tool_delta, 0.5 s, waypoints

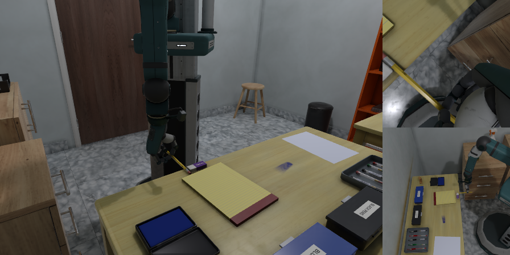R -60 396 694, 50 76 42, -67 64 -38, 0, tips 18 37 106, 19 54 108, 7 44 67. Camera 399, 0 39 92, 100 -1 0

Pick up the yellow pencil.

R504346628494516520500t500502499i500497498m500500500
